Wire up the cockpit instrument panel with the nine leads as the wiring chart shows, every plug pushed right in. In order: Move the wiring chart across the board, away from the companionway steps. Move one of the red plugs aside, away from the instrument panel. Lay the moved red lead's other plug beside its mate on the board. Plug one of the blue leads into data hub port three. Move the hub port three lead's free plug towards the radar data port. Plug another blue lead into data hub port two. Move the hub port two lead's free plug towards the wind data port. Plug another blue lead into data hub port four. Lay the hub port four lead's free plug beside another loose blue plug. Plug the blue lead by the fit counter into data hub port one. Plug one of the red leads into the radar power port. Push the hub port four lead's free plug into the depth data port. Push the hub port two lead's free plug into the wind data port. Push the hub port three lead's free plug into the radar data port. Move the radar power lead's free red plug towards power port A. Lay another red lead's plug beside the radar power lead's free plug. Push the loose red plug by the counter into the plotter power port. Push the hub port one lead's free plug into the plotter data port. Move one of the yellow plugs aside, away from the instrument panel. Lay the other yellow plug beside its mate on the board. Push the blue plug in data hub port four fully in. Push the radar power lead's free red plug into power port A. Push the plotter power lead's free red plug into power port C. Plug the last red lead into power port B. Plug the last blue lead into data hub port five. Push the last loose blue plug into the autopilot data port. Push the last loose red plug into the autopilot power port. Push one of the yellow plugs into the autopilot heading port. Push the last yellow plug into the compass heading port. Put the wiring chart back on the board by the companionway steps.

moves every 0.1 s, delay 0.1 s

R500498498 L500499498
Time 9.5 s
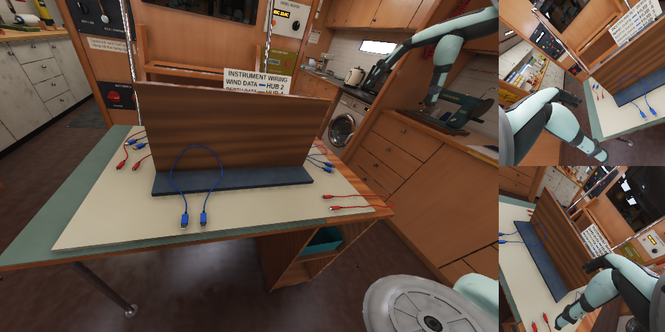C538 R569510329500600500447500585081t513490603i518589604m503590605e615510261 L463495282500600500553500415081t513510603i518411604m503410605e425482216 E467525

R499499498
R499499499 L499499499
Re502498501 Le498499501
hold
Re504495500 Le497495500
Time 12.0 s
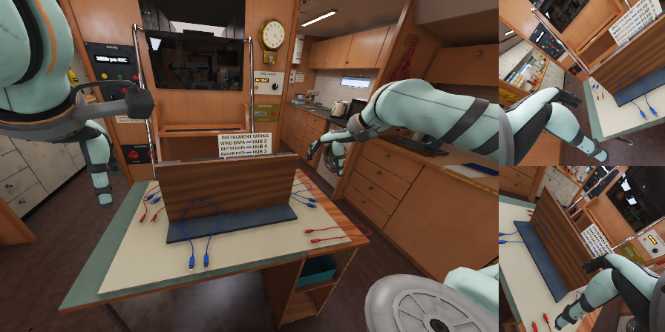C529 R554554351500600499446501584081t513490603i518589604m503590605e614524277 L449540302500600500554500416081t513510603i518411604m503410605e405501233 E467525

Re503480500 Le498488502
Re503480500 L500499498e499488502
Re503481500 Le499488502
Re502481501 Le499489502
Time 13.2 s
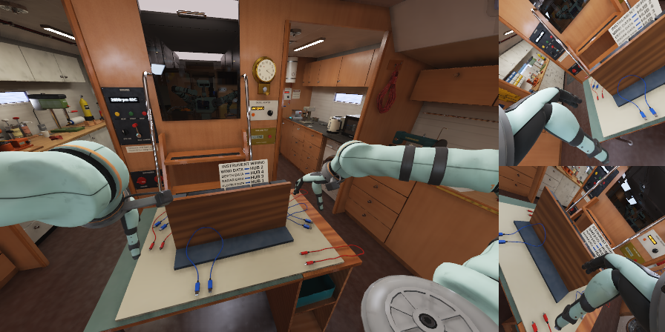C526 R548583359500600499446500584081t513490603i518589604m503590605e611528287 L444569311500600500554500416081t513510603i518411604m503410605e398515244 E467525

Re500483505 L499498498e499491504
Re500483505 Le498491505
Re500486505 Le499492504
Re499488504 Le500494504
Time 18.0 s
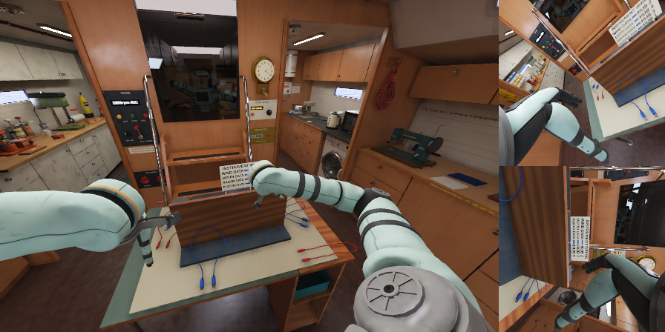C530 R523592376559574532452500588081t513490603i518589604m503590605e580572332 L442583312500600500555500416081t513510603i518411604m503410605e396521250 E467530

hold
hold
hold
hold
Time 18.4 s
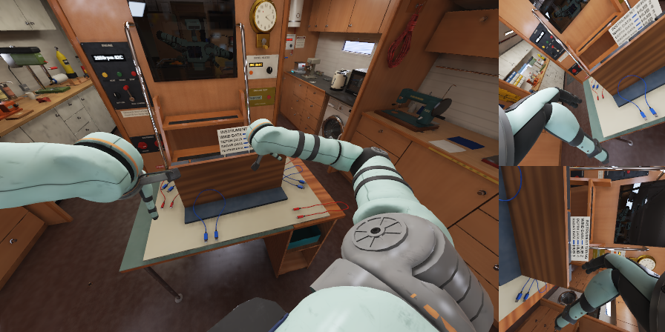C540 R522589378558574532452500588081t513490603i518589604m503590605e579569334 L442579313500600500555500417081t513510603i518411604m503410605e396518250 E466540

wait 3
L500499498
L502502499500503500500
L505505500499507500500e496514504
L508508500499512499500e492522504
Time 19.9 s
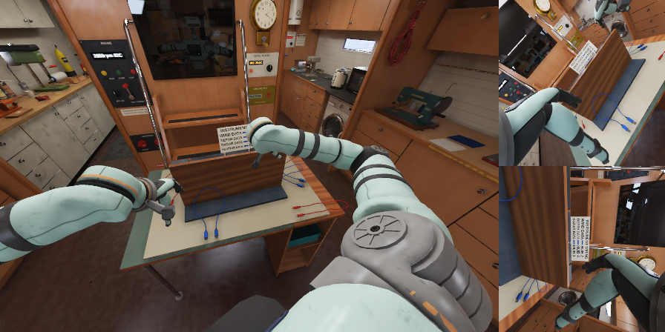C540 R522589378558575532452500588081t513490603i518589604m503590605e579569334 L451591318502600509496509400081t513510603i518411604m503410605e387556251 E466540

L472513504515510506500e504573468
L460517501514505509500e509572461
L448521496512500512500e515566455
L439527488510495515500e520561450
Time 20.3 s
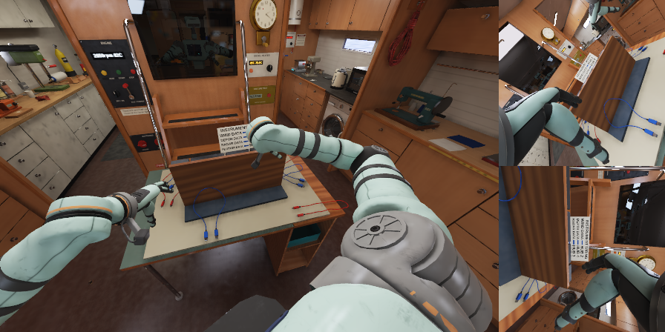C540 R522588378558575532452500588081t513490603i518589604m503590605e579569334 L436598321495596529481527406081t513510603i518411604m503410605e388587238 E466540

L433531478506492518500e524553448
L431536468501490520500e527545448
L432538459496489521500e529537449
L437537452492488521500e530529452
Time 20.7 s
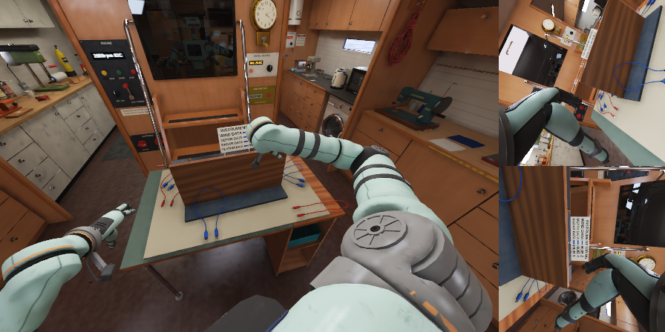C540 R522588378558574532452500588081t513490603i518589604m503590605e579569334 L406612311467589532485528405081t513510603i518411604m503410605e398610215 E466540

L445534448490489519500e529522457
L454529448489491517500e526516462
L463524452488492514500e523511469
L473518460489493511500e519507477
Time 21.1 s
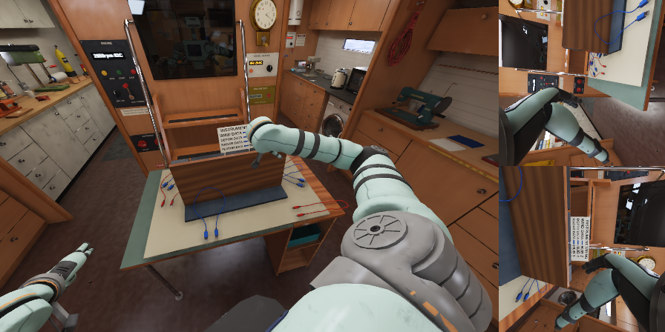C540 R522588378558574532452500588081t513490603i518589604m503590605e579569334 L384625291443581515492513401081t513510603i518411604m503410605e409620195 E466540

L482512471492495508500e513504485
L491506484e507502492
L497501494498499502500e503501498
hold
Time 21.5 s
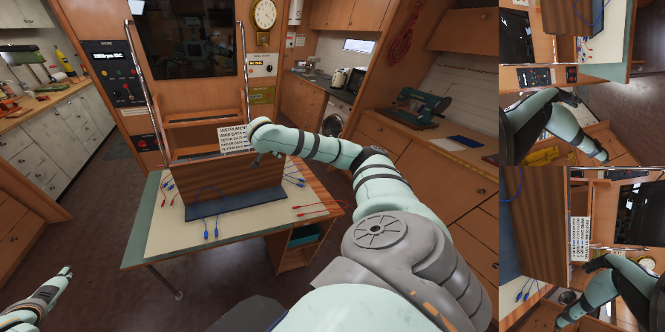C540 R521588378558574532452500588081t513490603i518589604m503590605e579569334 L375631278433575502498500400081t513510603i518411604m503410605e415622187 E466540

hold
hold
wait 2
L501498499
L501497498
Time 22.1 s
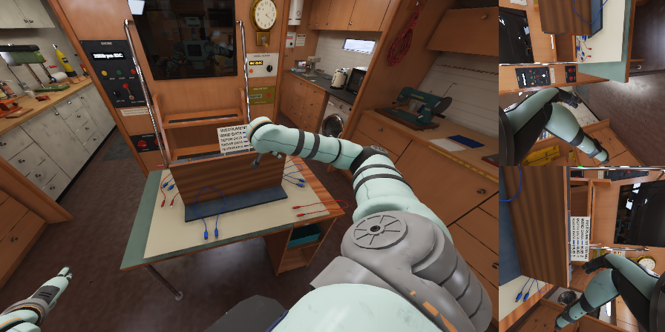C540 R521588378558574532452500588081t513490603i518589604m503590605e579569334 L375631278433574501498500400081t513510603i518411604m503410605e415622187 E466540

hold
hold
hold
B502500504
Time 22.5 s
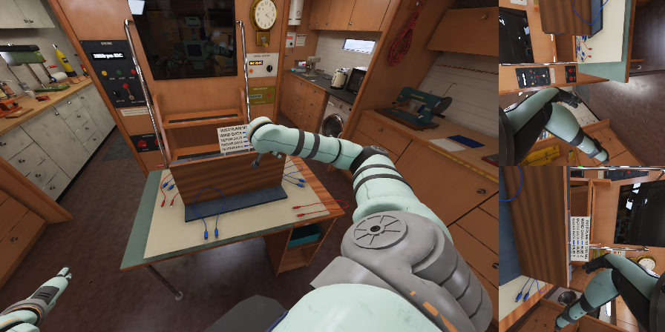C540 R521588378558574532452500588081t513490603i518589604m503590605e579569334 L375631277433574501498500400081t513510603i518411604m503410605e415622187 E466540

B505499514
B510497526
B516496539
B521496551
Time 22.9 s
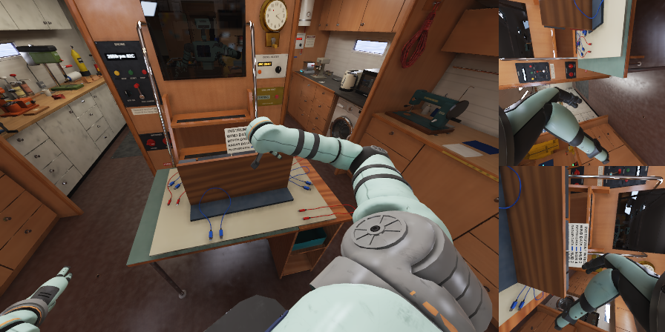C540 R521588378558574533452499588081t513490603i518589604m503590605e580569334 L375631278433574501498500400081t513510603i518411604m503410605e414622189 E466540

B524495560
B527495566
B529495571
B530494574
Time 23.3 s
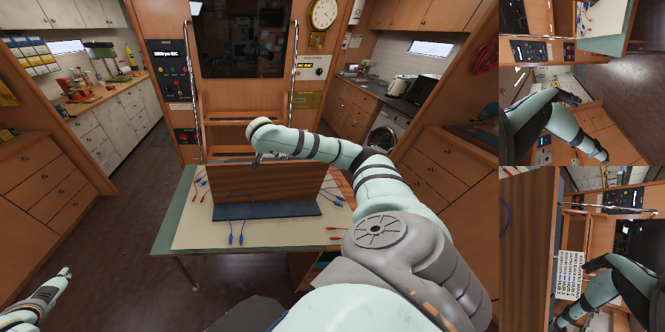C540 R521589378558575532452500588081t513490603i518589604m503590605e578569334 L375631277433574501498500400081t513510603i518411604m503410605e415622187 E466540

B530494573
B528495570
B526495565
B523495556
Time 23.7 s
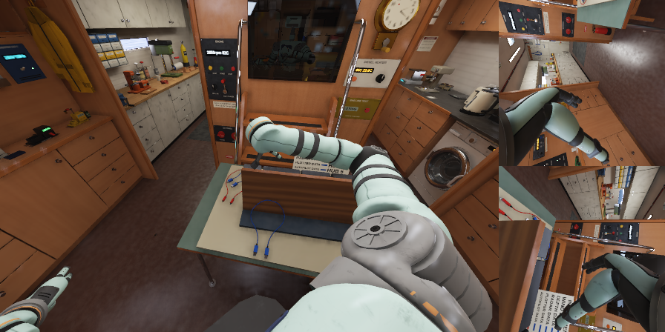C540 R521589378559574532452500588081t513490603i518589604m503590605e579569334 L375631277433574501498500400081t513510603i518411604m503410605e415622186 E466540

B519496546
B514497535
B509498522
B503499509
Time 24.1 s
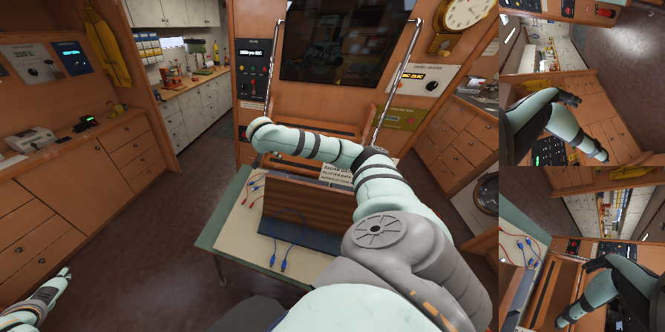C540 R522589377559574532452500588081t513490603i518589604m503590605e581569332 L375631277433574501498499400081t513510603i518411604m503410605e416622186 E466540

hold
hold
hold
hold
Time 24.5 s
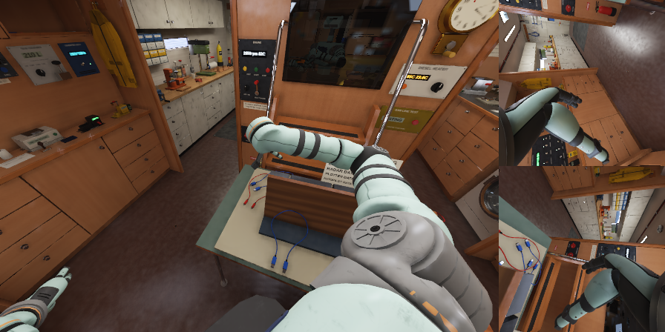C540 R522588378558574532452500588081t513490603i518589604m503590605e579569335 L375631277433574501498500400081t513510603i518411604m503410605e415622187 E466540

hold
E491501
E468504
E436508
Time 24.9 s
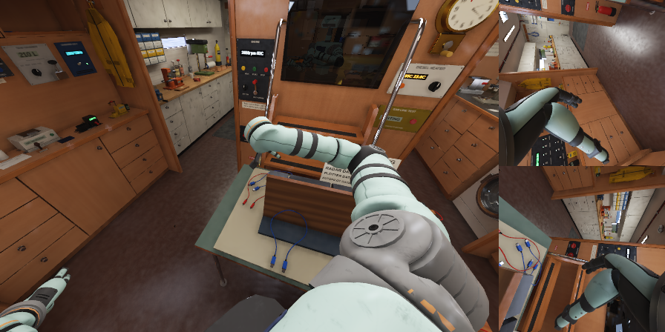C540 R518589378558574533450500587081t513490603i518589604m503590605e577569335 L374631275433574500500500400081t513510603i518411604m503410605e416622185 E465540

E406511
E390513
E391513
E411511
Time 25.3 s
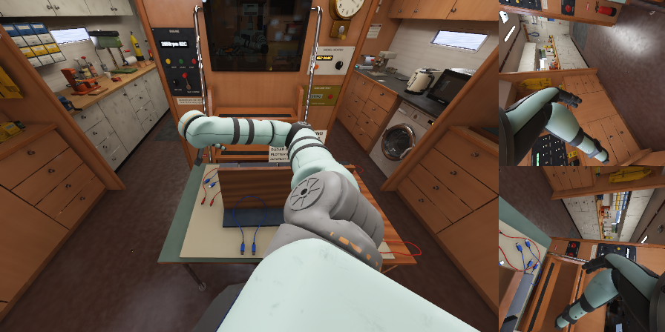C543 R459587374540574553420500561081t513490603i518589604m503590605e530568358 L366630223438574474539500408081t513510603i518411604m503410605e439621157 E442543

E445507
hold
hold
hold
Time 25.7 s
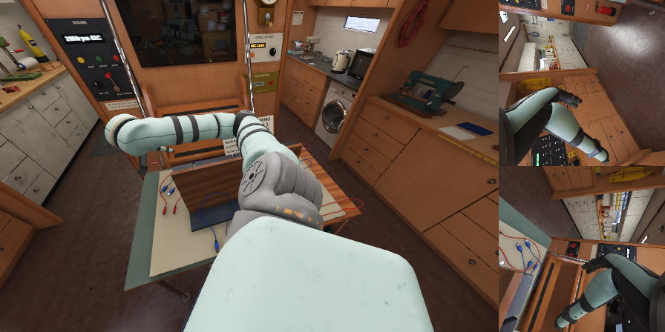C545 R425587360526574561408500539081t513490603i518589604m503590605e498567361 L371629191447574459560500420081t513510603i518411604m503410605e459621145 E428545

hold
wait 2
R506499506500502500500t500502501i500498501m500497500 L504504496500498500500t500498501i500502501m500503500
R513500514500504500500t500508501i500492501m500492500 L507511492500495500500t500492501i500508501m500508500
R522502523501506500500t500511501i500489501m500488500 L511521487500492500500t500489501i500511501m500512500
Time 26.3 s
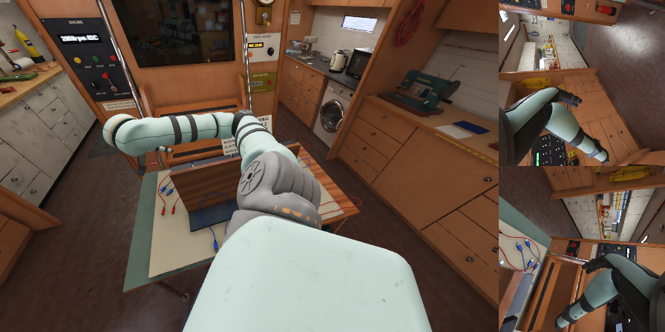C545 R425587360526574561408500539081t513490603i518589604m503590605e498567362 L372630190447574459561500421081t513510603i518411604m503410605e460621144 E428545

R529503533501509500500t500512500i500488500m500488500 L515529483500490500500t500488500i500512500m500512500
R534504539501510500500t500512500i500489500m500488500 L517532482500489501500t500488500i500511500m500512500
R535505542501511499500i500494500 L516531482500489501500t500488500i500511500m500512500
R535505543500512499500t500512500i500493500 L512524486500491500500t500486500i500512500m500512500
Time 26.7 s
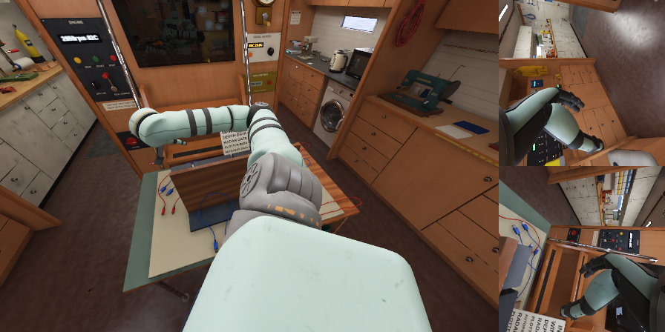C545 R437589375534574558414500551059t513504604i518574605m504575605e511561364 L378642183454574452572500431059t513496604i518426605m503425605e472623145 E428545

R535505543500512500500t500503500i500499500 L507515491500494500500t500487500i500511500m500512500
R534504543501511499500t500504500i500498500m500498500 L503507495500497500500t500489500i500510500m500510500
R534504542501511499500t501517497i500489499m500492499 Lt500492499i500506499m500503499
R535504542501512499500t499500500i500498500m500498500 Lt500501500i500502500m500502500
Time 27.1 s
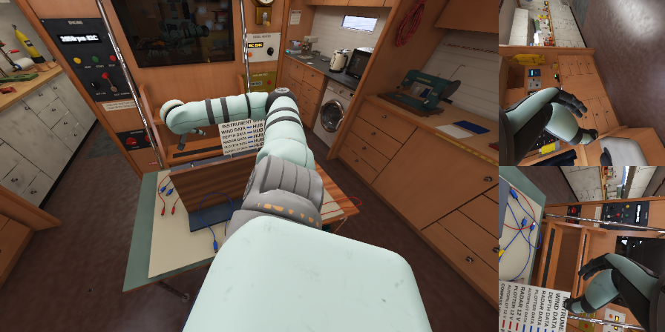C545 R453592394545573551424500565046t513511605i518570605m504570605e524551363 L381650178458574448578500438030t513482605i518439606m504439605e477624146 E428545

R535504543501512499500t500496500m500499500 Lt500499500i500502500m500501500
R535504543501511500500 L501499499t501486497i500510498m500506499
R535505543501511500500 Lt500499500i500501500m500502500
R535505542501511499500 L500499499t500492498i500505499m500503499
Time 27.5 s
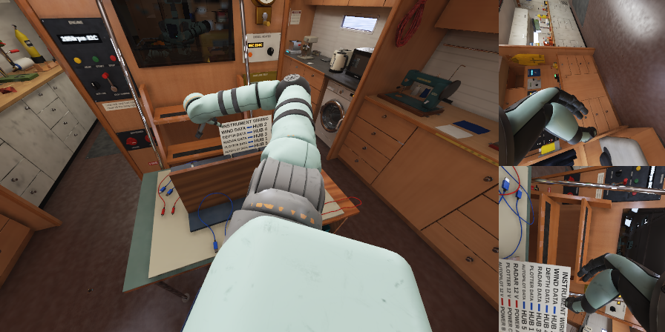C545 R469595414554572543437500578042t513513604i518567605m504567605e530543361 L381650178458574448578500438022t513477604i518444605m504442605e478624146 E428545

R536505543501511499500 Lt499506501i500495501m500499501
R535505543501511499500
R534505542501511499500
R531507538501511499500 Li500499500
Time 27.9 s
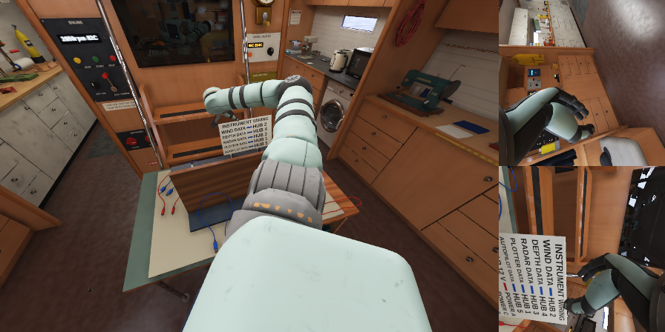C545 R485597433561572534451501587044t513511604i518568605m504567605e531545361 L381650178458574448578500438019t513476604i518444605m504443605e478624146 E428545

R527509531501509499500
R518513520501506500500
R510517511501503500500
R504520503
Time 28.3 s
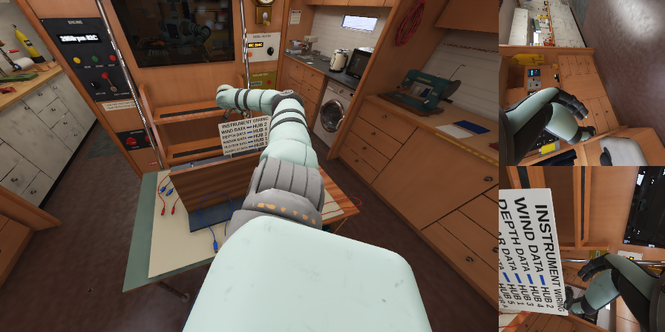C545 R497602447565571525464500593044t513511604i518568605m504567605e527554362 L381650178458574448578500438022t512478604i518443605m504443605e478624146 E428545

R501521498
R500521497
R500519498
R500513498
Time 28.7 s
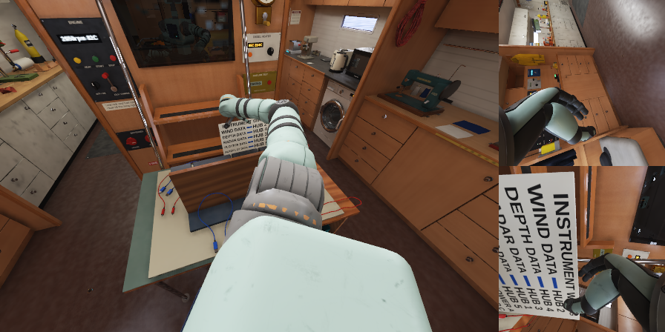C545 R498612448566571525464500593044t513511604i518568605m504567605e526561362 L381650178458574448578500438022t512478604i518443605m504443605e478624146 E428545

R500508498t500503500i500497500m500497500
Rt500505500i500495500m500495500
Ri500495500
Rt500505500i500495500m500495500
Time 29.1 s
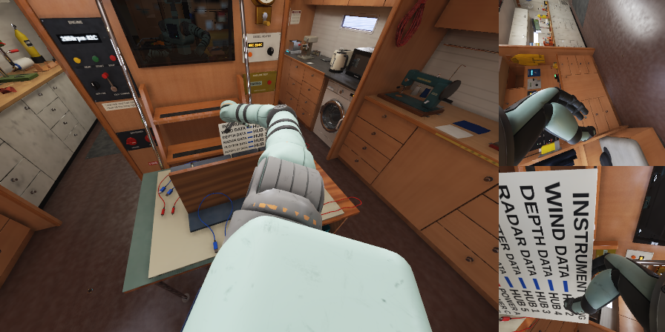C545 R498616448566571525464500593040t513513604i518565606m504565605e525564362 L381650178458574448578500438022t512478604i518443605m504443605e478624146 E428545

Rt500504500i500494500m500495500
R500499499t500504500i500494500m500495500
Rt500504500i500494500m500495500
Rt500504500i500494500m500495500
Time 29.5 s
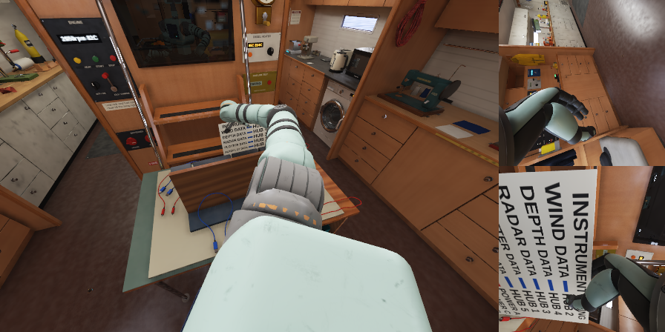C545 R498616448566571525464500593029t513518604i518559606m504559605e525564362 L381650178458574448578500438022t512478604i518443605m504443605e478624146 E428545

Rt500504500i500494500m500501500
Rt499504500i500494500m500501500
Rt499504500i500499500m500502500
Rt500504500
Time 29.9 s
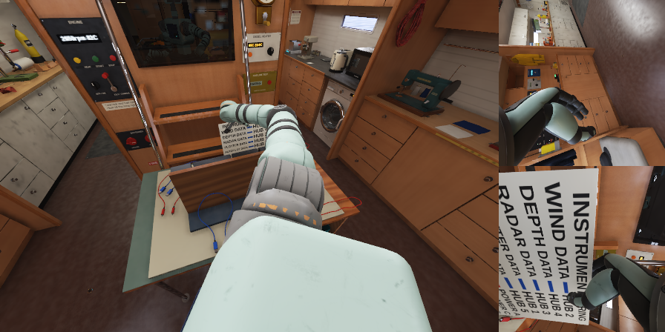C545 R498617448566571525464500593021t513522604i518553606m504557605e525564362 L381650178458574447578500438022t512478604i518443605m504443605e478624146 E428545

Rt500504500i500500499
Rt500504500
Rt500504500
Rt500504500
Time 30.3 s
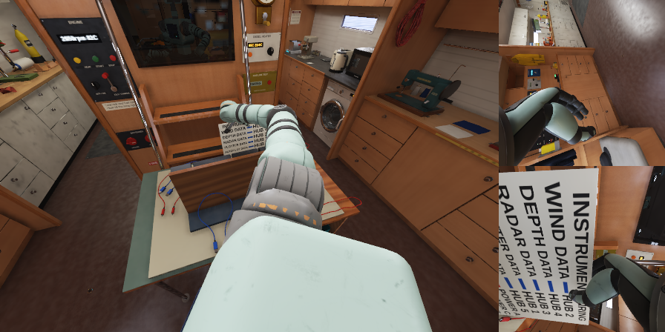C545 R498617448566571525464500593017t513527604i518553606m504559605e525564362 L381650178458574447578500438022t512478604i518443605m504443605e478624146 E428545

Rt500504500i500499500
Rt500504500
Rt500504500
Rt500504500i500499500
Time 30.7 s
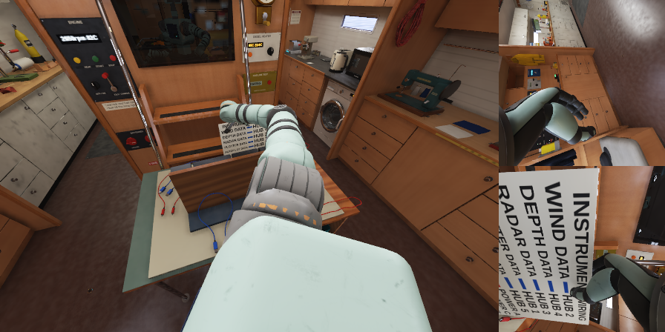C545 R498617448566571525464500593013t513531604i518554606m504559605e525564362 L381650178458574448578500438022t512478604i518443605m504443605e478624146 E428545

Rt500504500
Rt500503499i500496499m500498500
Rt501514494i499488496m500494498
Rt503525485i499480491m500490496
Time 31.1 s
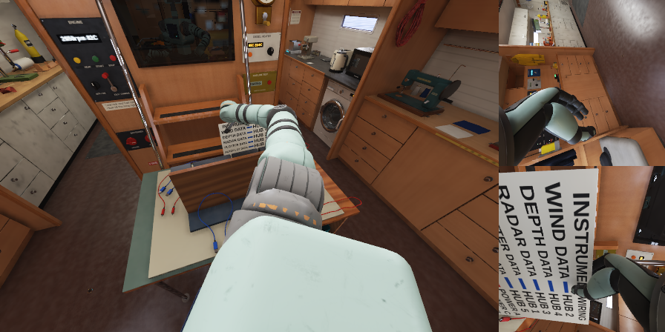C545 R498617448566571525464500593008t513535604i518554606m504558605e525564362 L381650178458574447578500438022t512478604i518443605m504443605e478624146 E428545

Rt505530479i499476488m500488495
Rt505528481
Ri498476488
hold
hold
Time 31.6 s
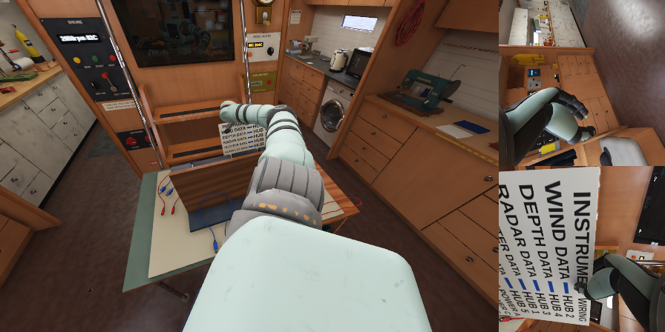C545 R498617448566571525464500593000t513541602i518550605m503553604e525564362 L381650178458574447578500438022t512478604i518443605m504443605e478624146 E428545

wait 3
R499496498 L499500498
R498496498
hold
L500499498
hold
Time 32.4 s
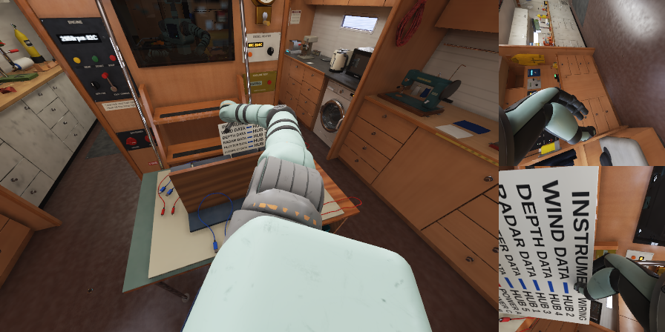C545 R497617448566571525464500593000t513541602i518550605m503553604e525564362 L381650178458574447578500438022t512478604i518443605m504443605e477624146 E428545

hold
R501496496
R502495494
R503492491
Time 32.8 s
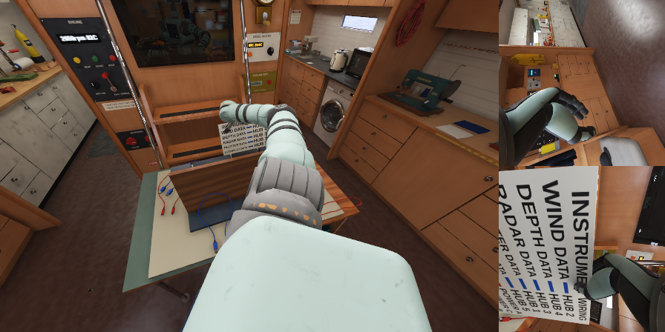C545 R498616447566571525464500593000t513541602i518550605m503553604e525563362 L381650178458574447578500438022t512478604i518443605m504443605e477624146 E428545

R504489489
R505485488
R504479487
R503473488
